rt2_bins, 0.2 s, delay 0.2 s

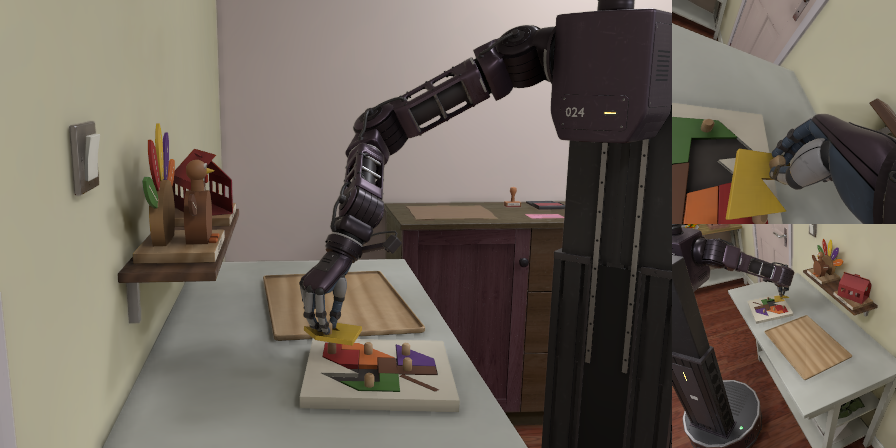R 532 -254 94, -2 1 -100, 100 -7 -3, 9, tips 12 29 105, 21 50 106, 5 50 105, -8 34 53, -18 33 49. Base. Camera 1326 472 489, -73 -65 -21, -67 75 0

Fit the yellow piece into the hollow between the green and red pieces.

0 130 136 117 129 127 136 255 128 128 128 128 128 128 128 128 128 128 128 128 128 128 128 128 128 128
